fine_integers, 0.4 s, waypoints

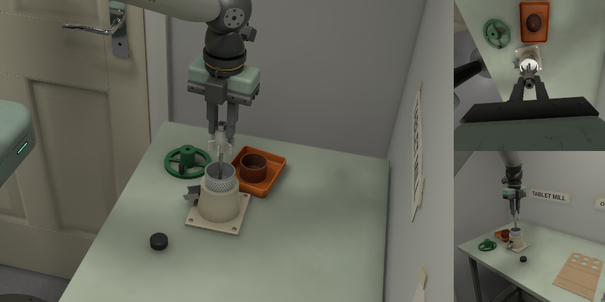R 575 81 199, 0 0 -100, 99 -12 0, 22. Camera 770 -739 806, -17 77 -62, 97 25 4
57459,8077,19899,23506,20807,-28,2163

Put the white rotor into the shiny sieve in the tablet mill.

57457,8111,16923,25810,17881,-41,63
